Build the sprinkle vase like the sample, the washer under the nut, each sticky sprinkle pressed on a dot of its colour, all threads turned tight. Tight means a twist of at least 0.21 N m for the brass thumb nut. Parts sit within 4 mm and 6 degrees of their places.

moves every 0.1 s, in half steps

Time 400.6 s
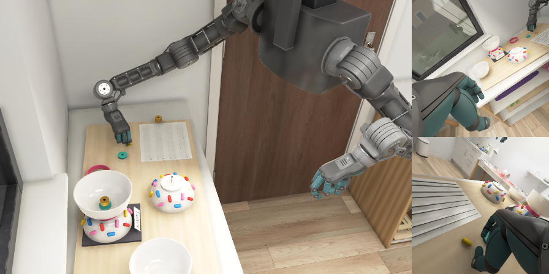C539 R430788591501600499558498419011t517528607i518566608m506543574r490540566e487719651 L593719463500600500598500521040t515481625i523426625m506426625r490460566e679715513

R527524514
R526530515
R514528507499498502500
R506520502
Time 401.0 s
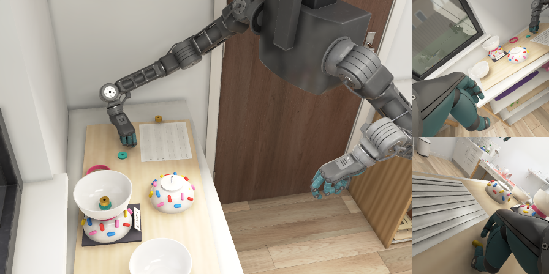C539 R434793593501600499559498419011t517528607i518566608m506543574r490540566e490722654 L593719463500600500598500521040t515481625i523426625m506426625r490460566e679715513

R502514501500500500500
R500510500
hold
R500502500
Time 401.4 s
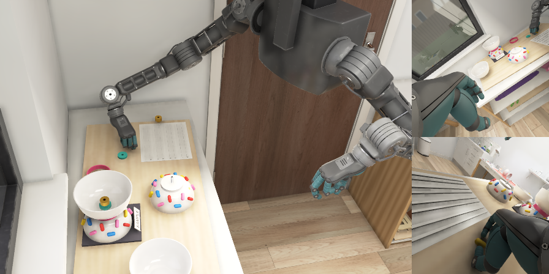C539 R434796593501600498559498419011t518528607i518566608m506543574r490540566e490722653 L593719463500600500598500521040t515481625i523426625m506426625r490460566e679715513

hold
Ri500499500
hold
Rt500504500i500495500
R502502501
Rt500504500i500495500
R503500499i500495500
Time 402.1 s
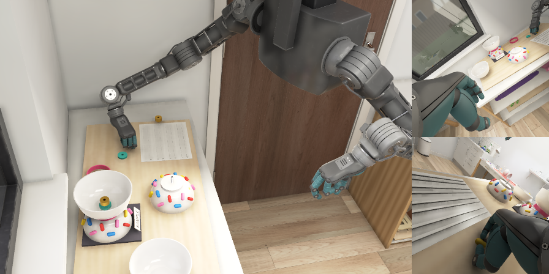C539 R434796593501600499559498419005t517532606i518561608m506543574r490540566e490722653 L593719463500600500598500521040t515481625i523426625m506426625r490460566e679715513

Rt500502500
R500498500t500502500i500498500
R499496502t500503500
R500494500t500500499i500498499
